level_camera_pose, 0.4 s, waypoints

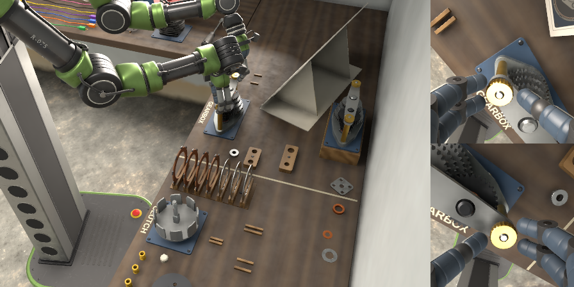R 4 915 1044, 2 100 -3, 36 -4 -93, 28, tips 0 -23 145, 12 23 147, -12 22 147. L 60 916 1197, -3 100 2, 53 3 -85, 29, tips 0 23 145, 12 -23 148, -12 -23 147. Base. Camera 1863, -1 72 69, 100 1 0
R501729511502600497536496407028t500500500i500500500m500500500 L515729549497600502553503415029t500500500i500500500m500500500 B500500500

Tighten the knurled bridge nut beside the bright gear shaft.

R501730511503600499593497462030t500499501m500501499 L515730550497600500598503480031t500501500i500499499m500499500
